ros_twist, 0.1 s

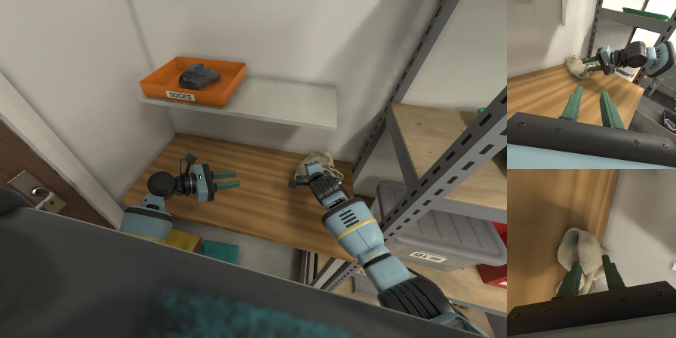R 651 -53 861, 82 18 -54, 43 43 79, 36. L 469 187 951, 55 -80 -23, -83 -56 -1, 30. Base. Head 15 47. Camera 85 21 1443, 66 18 -73, 26 -97 0

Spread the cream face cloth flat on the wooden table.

right_twist: {linear: {x: 0.024, y: -0.003, z: -0.039}, angular: {x: 0.00, y: 0.00, z: 0.00}}
right_gripper: {position: 0.036}
left_twist: {linear: {x: 0.000, y: 0.000, z: 0.000}, angular: {x: 0.00, y: 0.00, z: 0.00}}
left_gripper: {position: 0.030}
cmd_vel: {linear: {x: 0.000, y: 0.000}, angular: {z: 0.00}}
head: {pan: 0.00, tilt: 0.00}
